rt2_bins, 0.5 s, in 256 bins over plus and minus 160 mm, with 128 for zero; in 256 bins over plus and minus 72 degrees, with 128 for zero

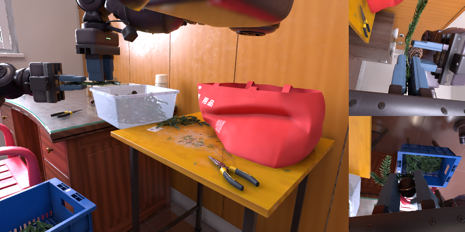R 574 -142 229, 1 0 -100, -94 33 -1, 25. L 573 -86 210, 7 -100 0, 0 0 100, 8. Camera 38 -335 266, 97 2 -24, 2 -100 2

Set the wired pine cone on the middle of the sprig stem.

0 129 124 128 128 128 110 195 128 128 128 128 128 128 235
